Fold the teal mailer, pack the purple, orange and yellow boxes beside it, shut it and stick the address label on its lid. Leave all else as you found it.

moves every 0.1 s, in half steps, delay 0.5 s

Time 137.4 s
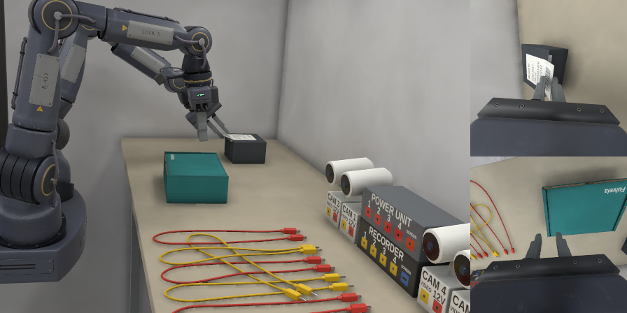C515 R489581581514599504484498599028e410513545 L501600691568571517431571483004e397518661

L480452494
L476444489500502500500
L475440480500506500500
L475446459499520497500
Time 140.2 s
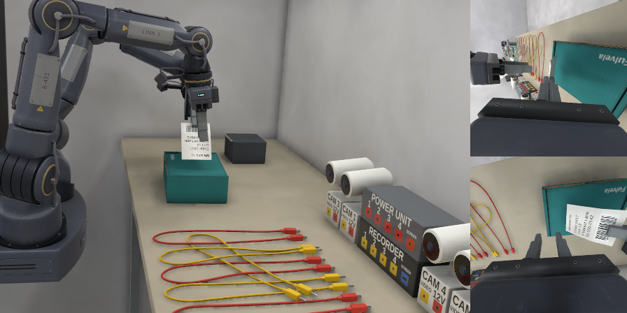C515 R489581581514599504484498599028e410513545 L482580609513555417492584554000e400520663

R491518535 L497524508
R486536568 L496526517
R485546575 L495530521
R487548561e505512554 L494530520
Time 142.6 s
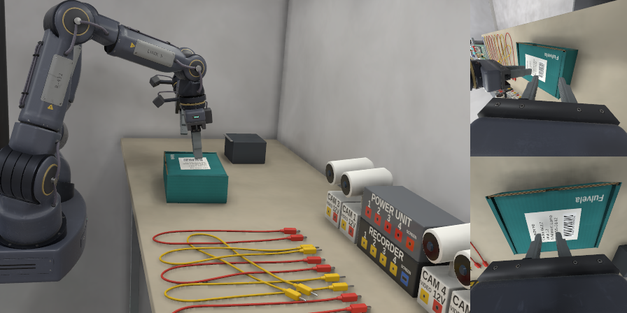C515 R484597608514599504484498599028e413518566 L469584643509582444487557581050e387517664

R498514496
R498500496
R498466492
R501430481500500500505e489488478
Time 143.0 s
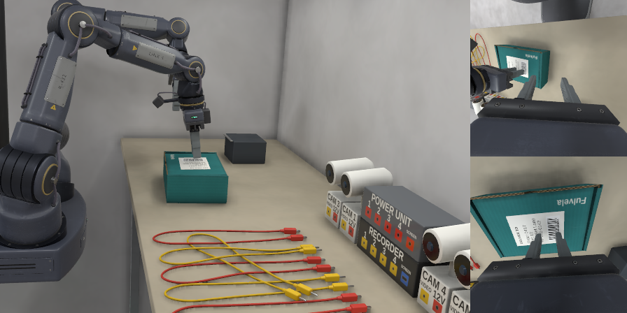C515 R483602614514599504484499599028e414520570 L464576653506592462485539591050e383516663

R509430441e490480454
R518456396500500500511e496476432
R524478369e499476420
R527492364500500500513e503482420
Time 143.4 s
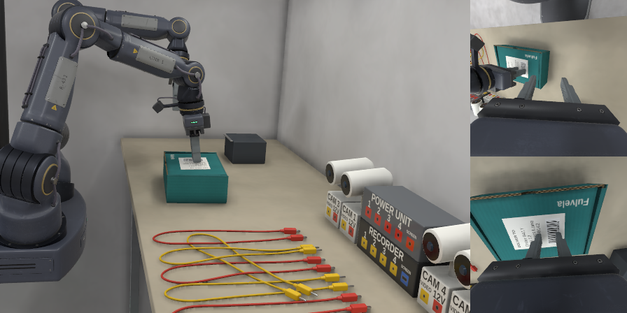C515 R483603614514599503484499599028e413519569 L464576653506592462485538591050e384516663

R537502368501500498500e511490430
R552506371501500496503e519496443
R568512379501498496500e532502464
R579518387500496493500
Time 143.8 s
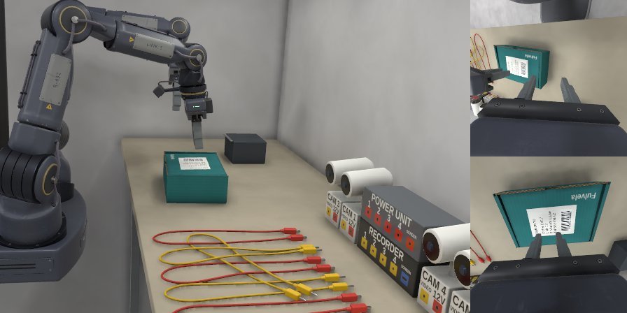C515 R486590598514599504484498599038e411514555 L464576653506592462485538591050e384517663

R591520398501496491500
R596522405502496489500
R600526406501496488500
R599526408502496487504
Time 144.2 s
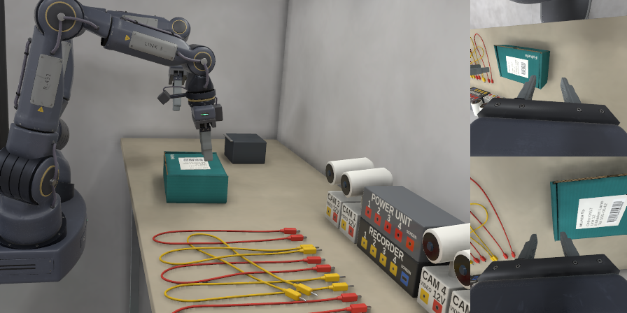C515 R496591569516599505483498599047e416513543 L464576653506592462485538591050e384517663

R600524406503496488500
R600524406503496488505
R599524408502496489500e586558476
R594524412502496489500e582566471
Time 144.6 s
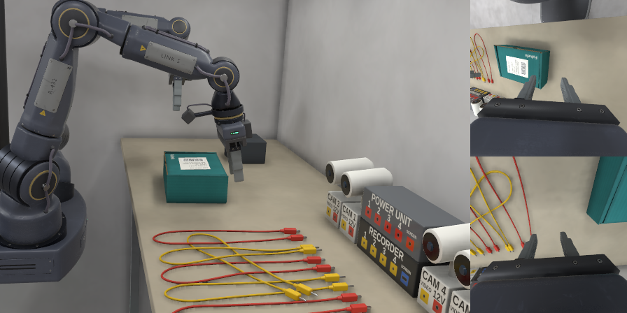C515 R516596547521597506480498598047e430518540 L464576653506592462485538591050e383517663

R558516447501498491500
R517504485
hold
hold
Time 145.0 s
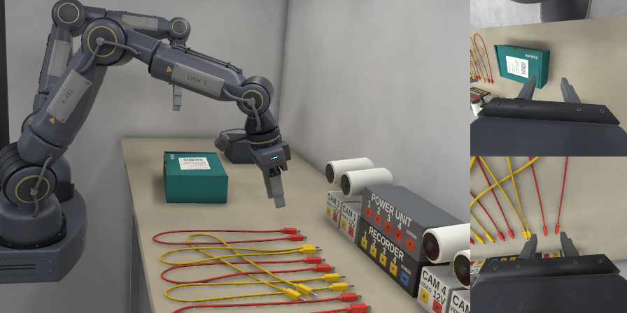C515 R537602525529595509477498597052e448528534 L464576653506592462485538591050e383516663

hold
R499498502
hold
hold
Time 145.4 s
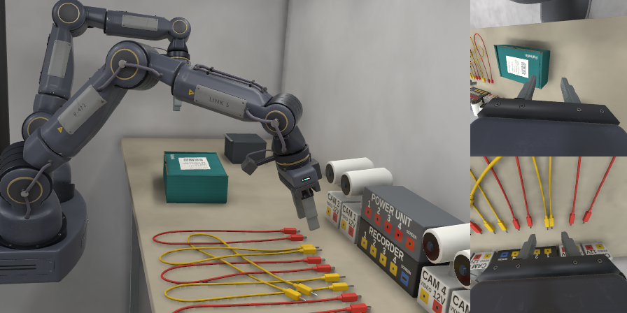C515 R548605515533594510475499597052e454534531 L464576653506592462485538591050e383517663

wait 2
R499498502 L496500499
hold
R499496502
hold
R497498501
R497506501
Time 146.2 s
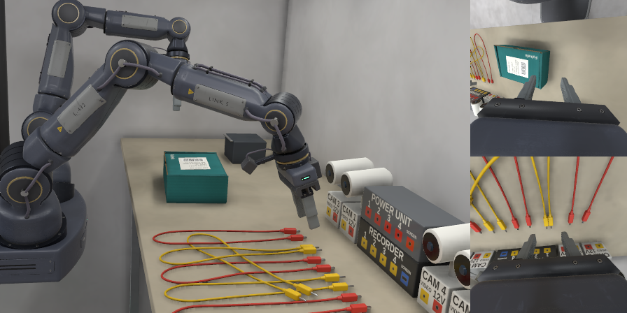C515 R548605516533594510475499597052e454534531 L464576653506592462485538591050e383517663

R500536500
R502566501
R502570501
R500552500500500500497
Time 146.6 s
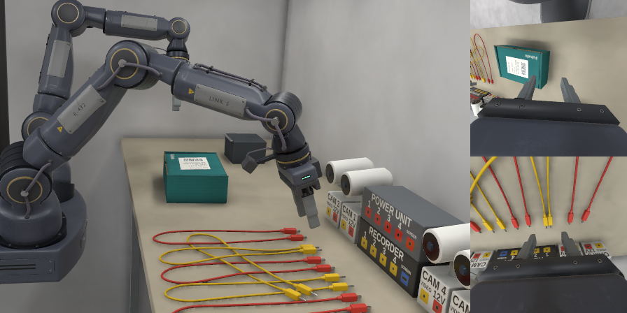C515 R548605516533594510475499597052e454534531 L464576653506592462485538591050e383517663

R498524499
hold
hold
R497498501500500500497
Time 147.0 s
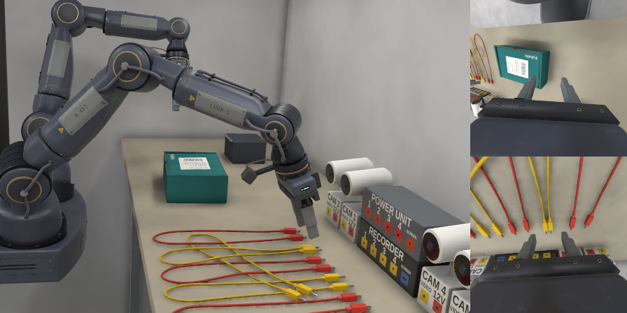C515 R548615516533594510475499597052e457537531 L464576653506592462485538591050e383517663

hold
R497498501500500500497
hold
R498498499500500500497
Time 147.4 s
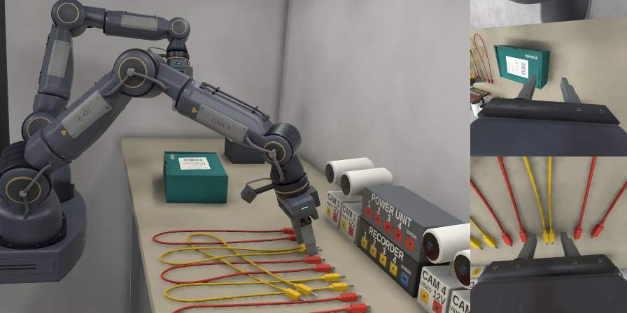C515 R548620516533594510475499597049e458538531 L464576653506592462485538591050e383516663

hold
R498498499500500500497
hold
R497498501500500500497
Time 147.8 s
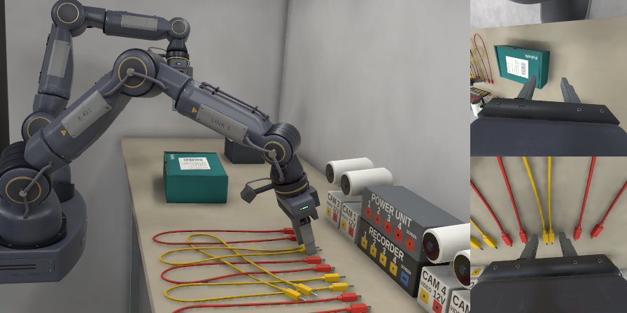C515 R548620516533594510475498597043e458538531 L464576653506592462485538591050e383517663

hold
R498498499500500500497
hold
R499500502500500500497
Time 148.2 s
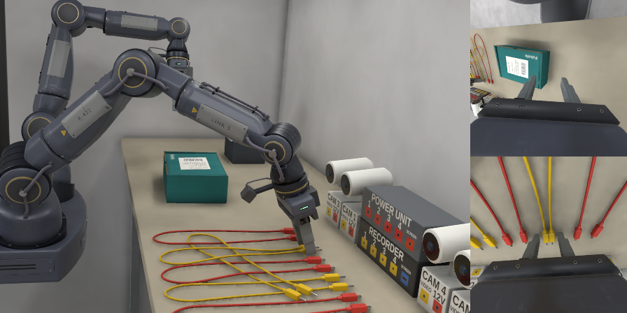C515 R548620516533594510475498597037e458538531 L464576653506592462485538591050e383517663

hold
R497498501501500498497
hold
R498498499500500500497
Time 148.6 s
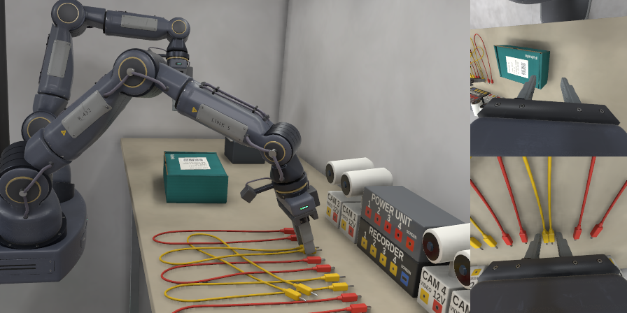C515 R548620516532594510475498597031e458538531 L464576653506592462485538591050e383517663

hold
R498498499500500500497
hold
R498498499500500500497
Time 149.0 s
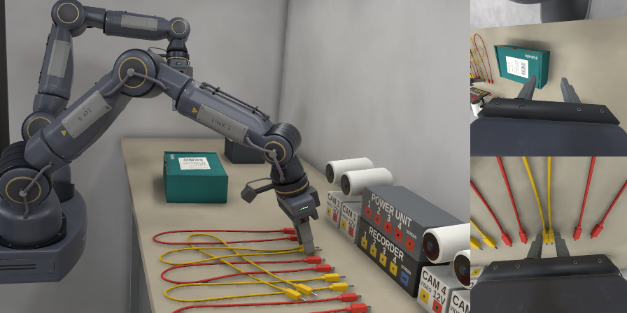C515 R548620516533594510475498597025e458537531 L464576653506592462485538591050e383517663

hold
hold
hold
hold
hold
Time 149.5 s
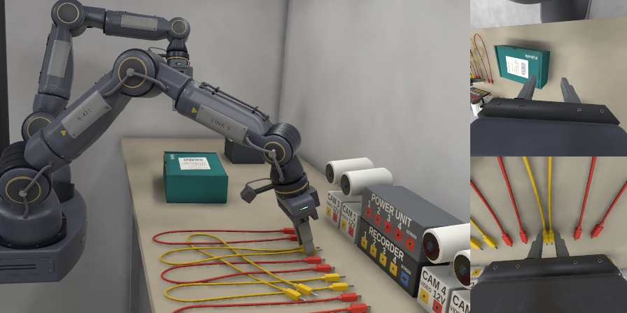C515 R548620516533594510475498597023e458538531 L464576653506592462485538591050e383517663

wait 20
R496492499
R485462497
R473428494
R465410491
R458406491
R450404488
R442402485e438458494
R436398483
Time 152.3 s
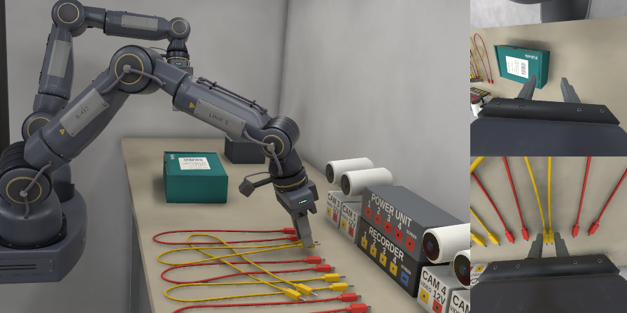C515 R546612515533594510475498597023e454534530 L464576653506592462485538591050e383516663

R432398483
R432400483
R431400484
R430400493
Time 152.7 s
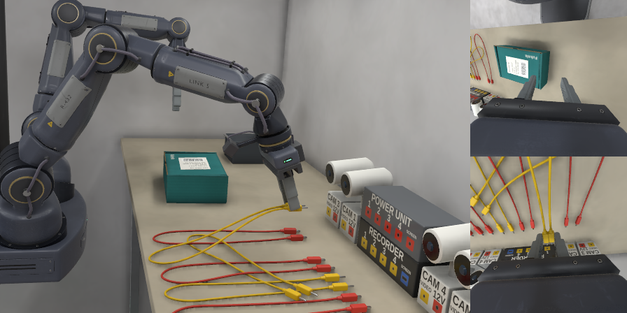C515 R535591513533594510475498597023e441524528 L464576653506592462485538591050e383516663

R431410509
R435422535
R441442562
R453466584
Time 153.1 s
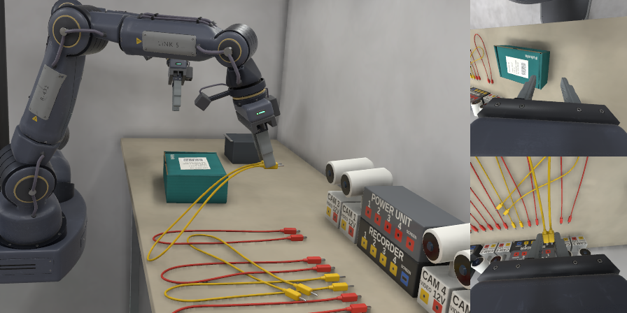C515 R520569509533594510475498597023e425517523 L464576653506592462485538591050e383516663

R467488591
R475502594
R479516587500500500500
R491538564
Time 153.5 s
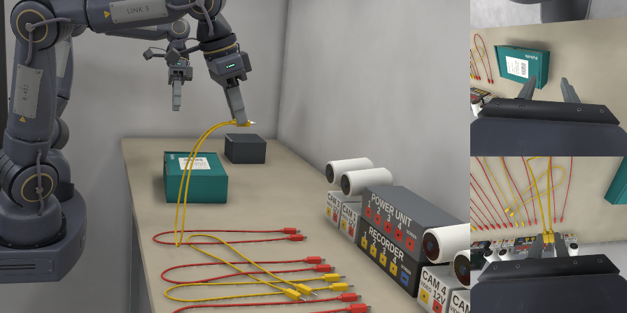C515 R507552517533594510475498597023e411514516 L464576653506592462485538591050e383516663

R505556535 L497498501
R518566520
R528570512
R539572510
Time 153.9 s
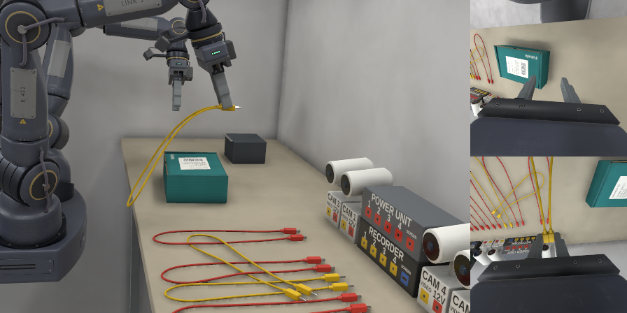C515 R501553536533594510475498597023e407514514 L464576653506592462485538591050e383516663

R545568511e539498553
R550568512
R553570514
R551568513
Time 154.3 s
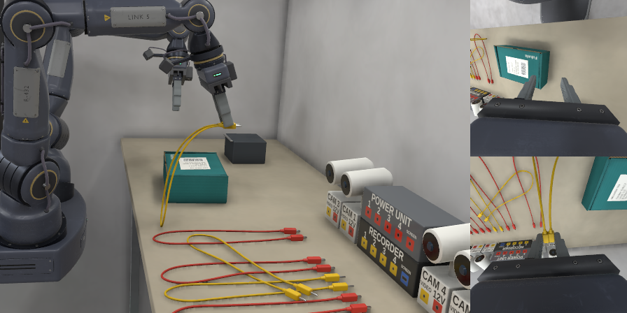C515 R505567542533594510476498597023e410514518 L464576653506592462485538591050e383516663

R551568513
R550570515
R546572517
R544572520
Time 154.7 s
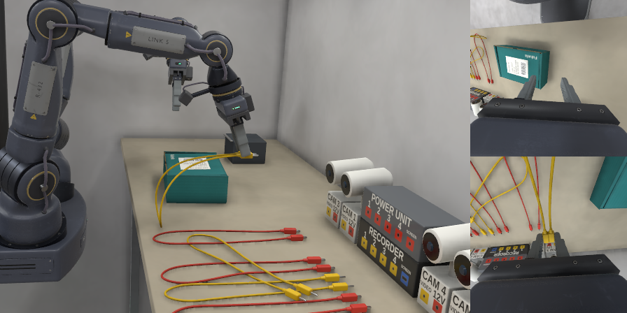C515 R516583545532594510475498597023e421515529 L464576653506592462485538591050e383516663

R541572518
R536566515
R528558512
R520550509
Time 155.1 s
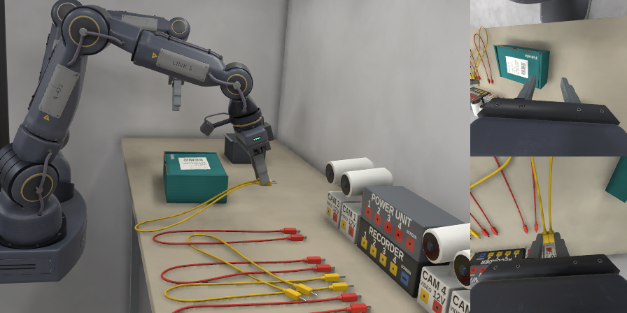C515 R528599548532594510475498597023e434520537 L464576653506592462485538591050e383516663

R515540506
R509522501
hold
hold
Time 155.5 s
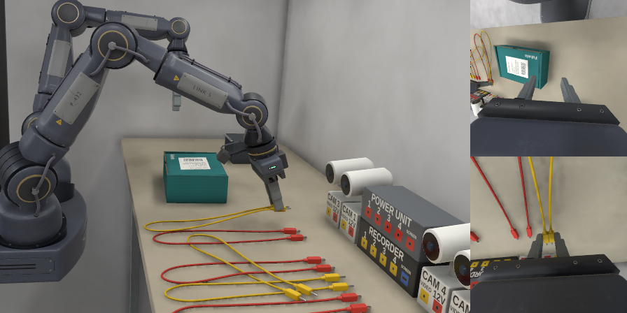C515 R536614552532594510475498597023e445526542 L464576653506592462485538591050e383516663

hold
hold
hold
hold
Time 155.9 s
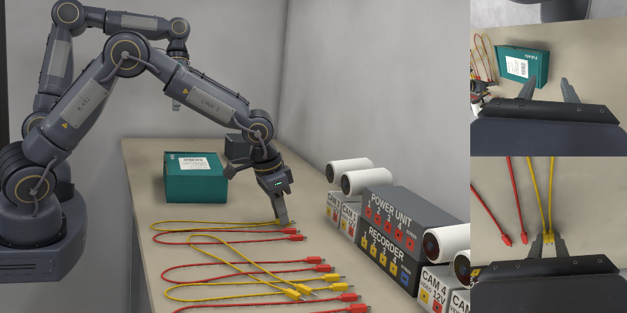C515 R539620552533594510475498597023e449529543 L464576653506592462485538591050e383516663

hold
hold
hold
R498498499500500500522
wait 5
R497486501
R497462501
R496434499500500500505
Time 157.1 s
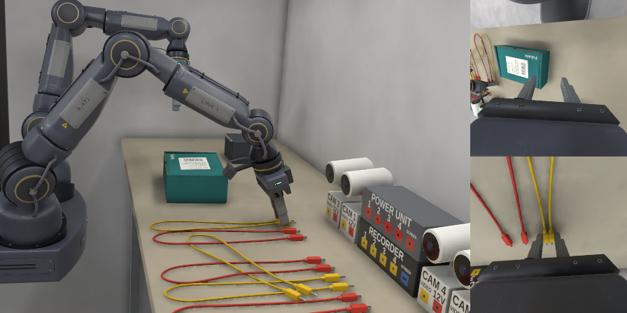C515 R539619552533594510475498597034e449529543 L464576653506592462485538591050e383516663

R492412497
R480402494500500500520e461474493
R467402492e452470489
R453410487500500500521
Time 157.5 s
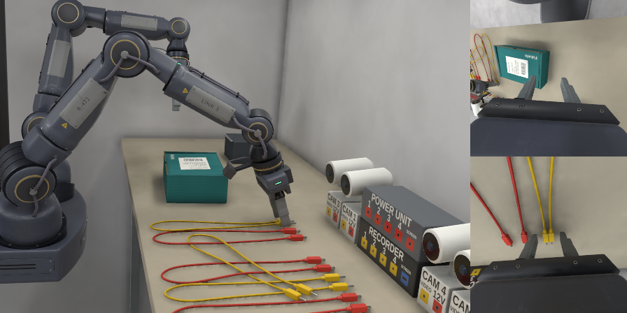C515 R538617552533594510475498597045e448528543 L464576653506592462485538591050e383516663

R442424482
R449448487
R476478493
R494496498 L500500500
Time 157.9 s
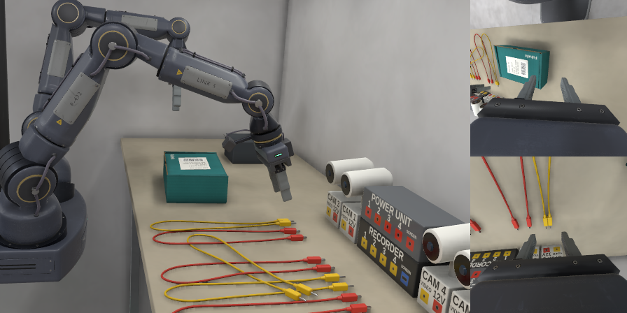C515 R535598552533594510475498597065e439522540 L464576653506592462485538591050e383516663

hold
hold
hold
hold
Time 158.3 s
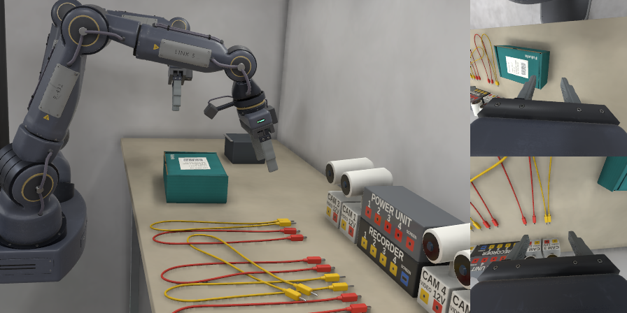C515 R525584549533594510475498597080e429517535 L464576653506592462485538591050e383516663

hold
hold
hold
hold
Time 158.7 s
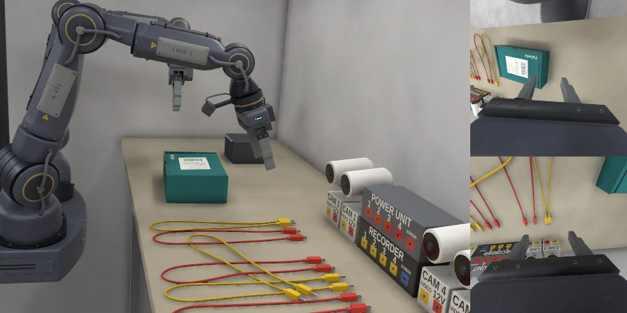C515 R525584549533594510475498597080e429517535 L464576653506592462485538591050e383516663

hold
hold
hold
hold
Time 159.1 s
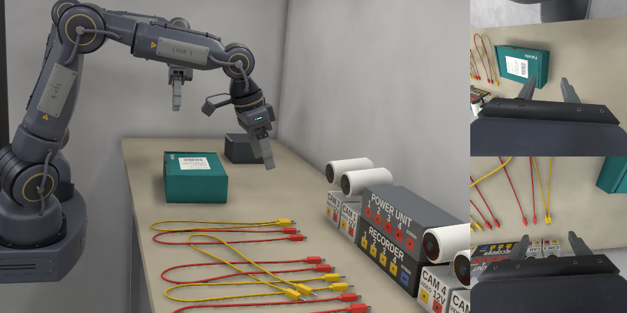C515 R525584549533594510475498597080e429517535 L464576653506592462485538591050e383516663

hold
hold
hold
hold
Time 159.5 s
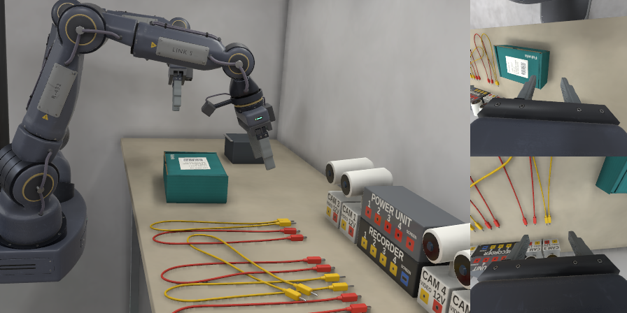C515 R525584549533594510475498597080e429517535 L464576653506592462485538591050e383516663

done
